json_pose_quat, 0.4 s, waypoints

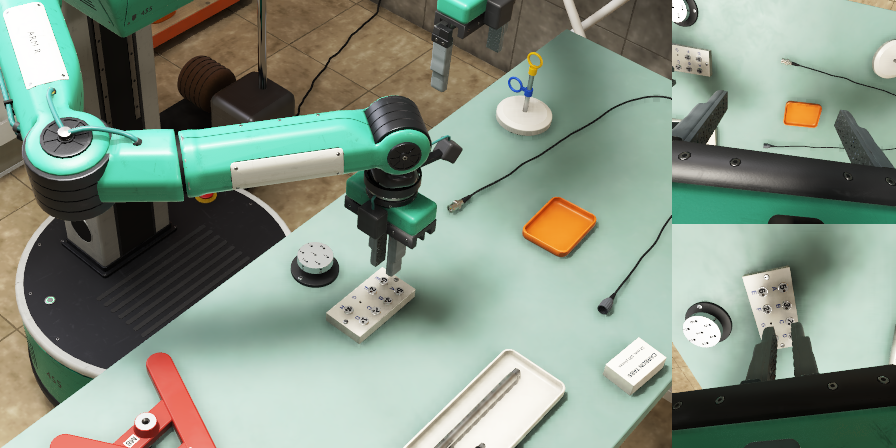R 669 -147 97, 3 -1 -100, 100 -1 3, 16. L 611 71 270, 0 0 -100, 0 100 0, 110. Camera 1256 -955 1150, -45 54 -71, 74 67 4
{"right": {"position": [0.669, -0.147, 0.097], "rotation": [0.013, 0.709, 0.705, 0.005], "gripper": 0.016}, "left": {"position": [0.611, 0.071, 0.270], "rotation": [0.001, 0.000, -1.000, -0.001], "gripper": 0.110}}

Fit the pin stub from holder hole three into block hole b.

{"right": {"position": [0.659, -0.154, 0.157], "rotation": [0.012, 0.710, 0.705, 0.005]}, "left": {"rotation": [0.000, 0.000, -1.000, -0.001]}}
